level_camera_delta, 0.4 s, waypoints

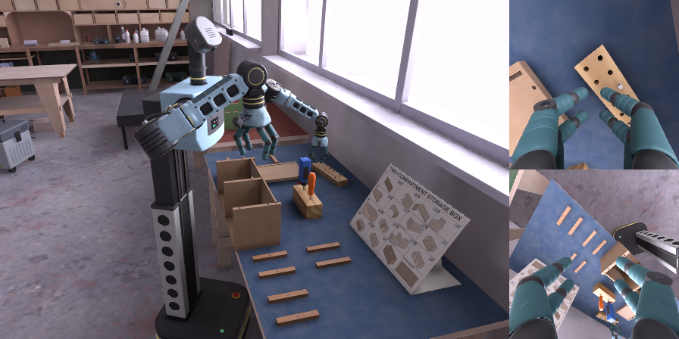R 4 414 996, 6 100 2, -83 4 55, 60, tips 19 -38 131, 19 38 131, -19 38 131, -19 -39 131. L 336 806 1812, -1 100 0, 97 1 -23, 16, tips 19 16 131, 19 -16 131, -19 -16 131, -19 16 131. Base. Camera 1735, 0 43 90, 100 1 0

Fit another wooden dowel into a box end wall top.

R498500499500500500499t500500500i500501499m500500500r500500500 L499499500500500500501t500500500i500499501m500500501r500500501 B553473431
